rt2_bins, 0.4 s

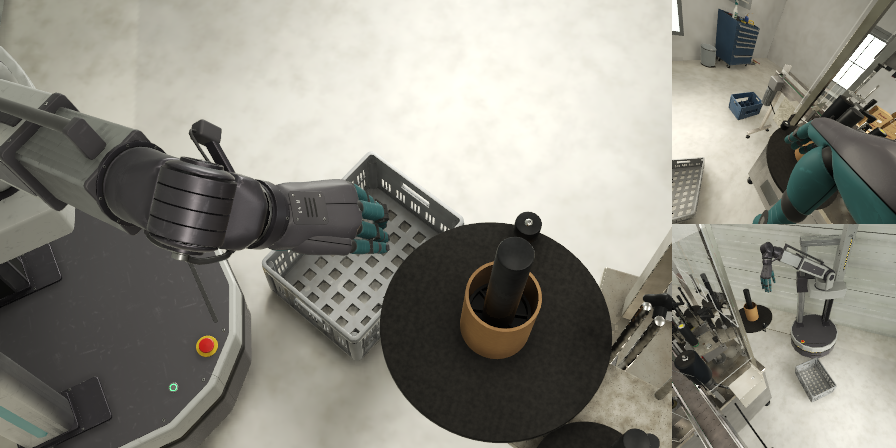R 423 -457 1201, 6 17 -98, 97 -26 1, 93, tips 15 -10 122, 21 103 119, 4 105 123, -13 105 119, -28 101 98. Camera 310 -861 2080, 13 41 -90, 90 -43 -7

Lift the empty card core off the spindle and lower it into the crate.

0 129 84 131 158 121 82 0 128 128 128 128 128 128 128 128 128 128 128 128 128 128 128
